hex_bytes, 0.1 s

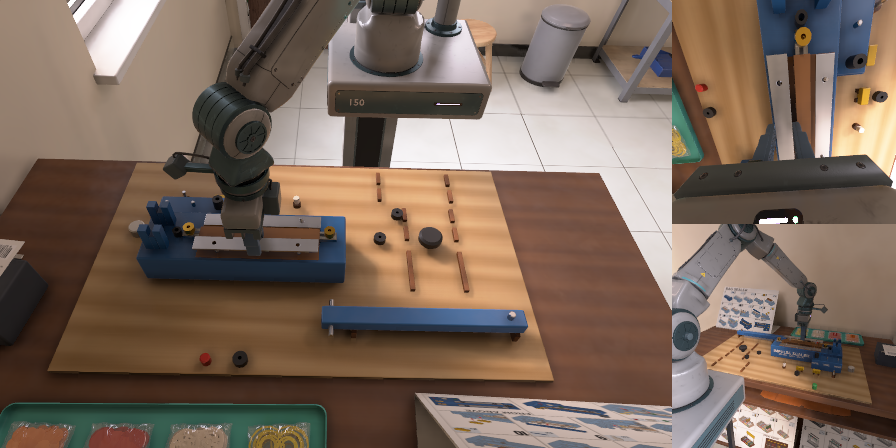R -111 542 408, 0 100 0, 1 0 100, 23. Base. Camera 646, 2 77 63, 100 -3 0

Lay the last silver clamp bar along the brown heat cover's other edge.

7FF800819800800800E35800800800
